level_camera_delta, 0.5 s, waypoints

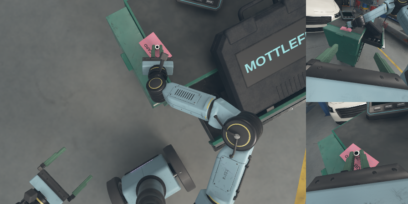R 18 909 283, 0 53 85, 100 0 0, 17. L -242 759 -137, 66 36 66, 69 7 -72, 110. Camera 1951, 0 100 8, 100 0 0

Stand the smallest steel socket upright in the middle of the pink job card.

R498506503500500500483 L500500500500500500500
